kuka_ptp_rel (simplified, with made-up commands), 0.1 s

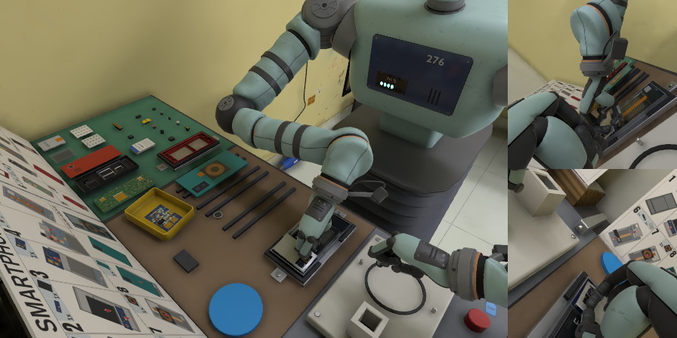R joints 66 25 -68 115 58 -124 128, 462 20 19, 10 0 -99, 99 5 10, 0, tips 14 31 90, 16 45 92, 5 38 55. L joints 47 74 -46 117 137 -42 -49, 438 135 80, 2 -44 -90, -15 89 -44, 0, tips 18 -36 68, 15 -37 103, 5 -37 62. Torso joints 162. Base. Camera 804 197 537, -56 -52 -64, -69 73 1

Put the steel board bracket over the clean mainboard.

R: GRIP(0.3)
